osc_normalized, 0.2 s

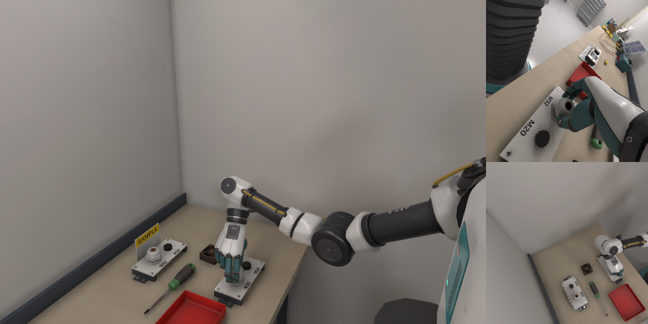R 524 -251 58, 0 0 -100, -23 97 0, 40, tips 15 19 125, 24 72 126, 6 75 126, -10 40 66, -21 39 60. Base. Camera 147 415 693, 44 -82 -37, -88 -48 1

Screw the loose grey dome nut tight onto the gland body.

[0.001, 0.001, -0.004, 0.005, -0.001, -0.035, 0.47, 0.004, -0.001, -0.004, -0.004, -0.016, -0.006, 0.000, -0.001, -0.007, 0.000, 0.000, 0.000, -0.002, 0.000, -0.007, 0.000, 0.000, 0.000]
